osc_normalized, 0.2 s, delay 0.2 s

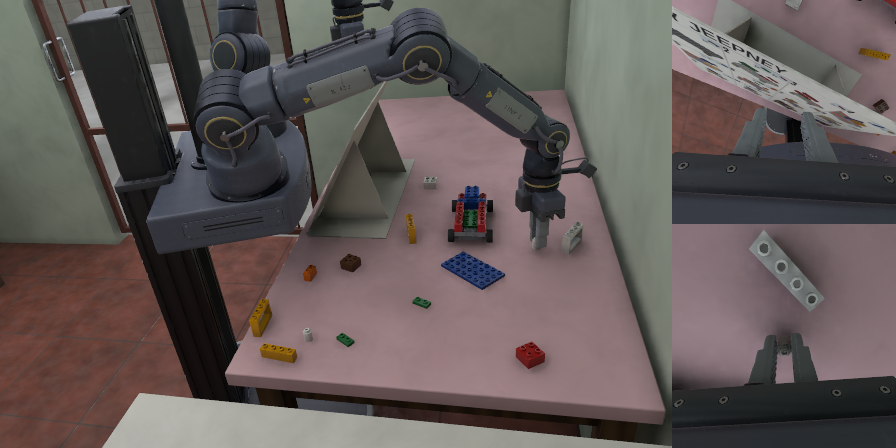R 616 -224 767, 0 0 -100, 3 -100 0, 14. L 322 137 1057, 0 0 -100, 0 -100 0, 36. Base. Camera 198 -1153 1417, 2 87 -50, 99 -10 -14

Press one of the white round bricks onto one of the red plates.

[-0.058, 0.240, 0.161, 0.006, 0.001, -0.113, 1.00, 0.000, 0.000, 0.000, 0.000, 0.000, 0.000, 0.34, 0.000, 0.000, 0.000]
